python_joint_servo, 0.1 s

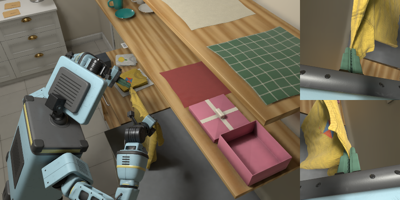R joints -36 118 101 116 -83 56 134, 529 -187 401, 64 58 -51, 62 0 78, 3. L joints 135 53 -70 123 77 -71 -26, 525 144 365, 71 -41 -57, -63 0 -78, 1. Torso joints 365. Base. Camera 171 -1018 1449, 27 65 -71, 91 -40 -2
right.servo_j([-0.634, 2.053, 1.769, 2.021, -1.445, 0.986, 2.341])
right.gripper.move(0.003)
left.servo_j([2.349, 0.917, -1.220, 2.143, 1.342, -1.236, -0.446])
left.gripper.move(0.001)
torso.move(0.365)
base.move(0.000, 0.000, 0.000)

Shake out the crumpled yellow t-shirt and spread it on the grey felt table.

right.servo_j([-0.682, 2.021, 1.733, 2.073, -1.625, 0.823, 2.338])
right.gripper.move(0.000)
left.servo_j([2.277, 0.945, -1.243, 2.197, 1.114, -1.131, -0.425])
left.gripper.move(0.000)
